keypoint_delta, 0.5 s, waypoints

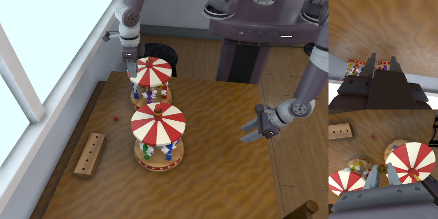R -118 594 755, -1 100 -1, 6 1 100, 26. L 302 743 571, -57 81 13, -21 1 -98, 42. Base. Camera 829, 0 73 68, 100 0 0

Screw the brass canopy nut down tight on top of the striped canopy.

R549440584504500528500500476 L500500500501499500501500500 B500500500
